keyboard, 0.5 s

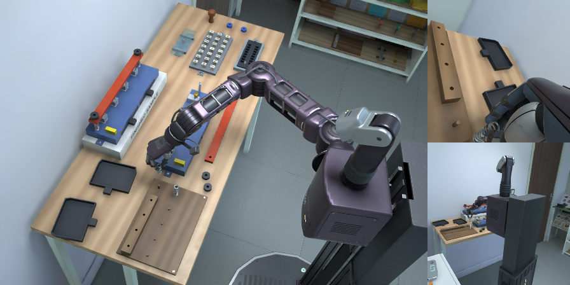R -73 1196 779, 0 100 0, -94 0 -33, 6, tips 12 28 105, 21 46 106, 5 47 106, -8 33 51, -17 33 46. Base. Camera 1284, 7 80 59, 100 -8 0

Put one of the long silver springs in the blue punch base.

> d29 r55 w87 q1 j1 x6 thumb 0 4 -1 middle 1 -1 0 ring 0 1 -3 little 0 1 -1
